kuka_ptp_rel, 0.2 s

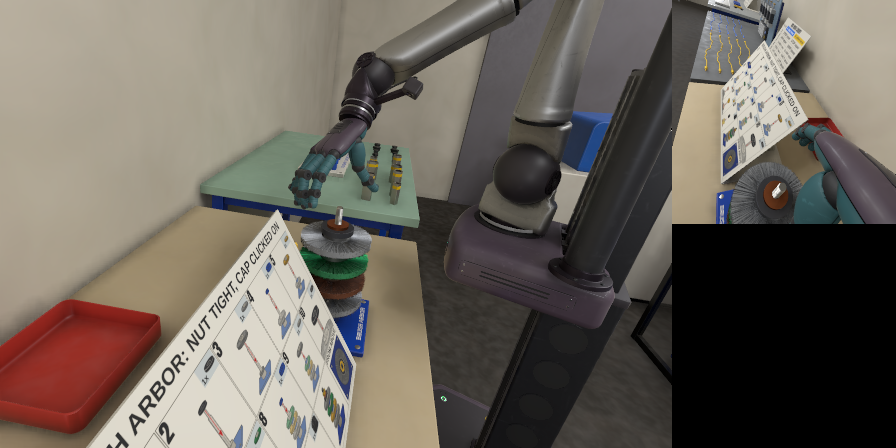R joints -65 8 -43 120 57 55 -80, 311 267 258, -27 8 -96, 27 96 1, 96, tips 15 -31 111, 21 124 111, 4 125 113, -12 125 109, -29 121 89. Torso joints 654. Base. Camera 61 796 478, 40 -82 -41, -87 -48 11

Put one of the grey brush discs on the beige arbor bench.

PTP_REL {A1 -0.06, A2 4.37, A3 -1.20, A4 1.57, A5 5.81, A6 0.07, A7 -6.63}
SET_index({index_x 0.0, index_y -1.2, index_z 0.3})
SET_middle({middle_x 0.0, middle_y -1.5, middle_z 1.3})
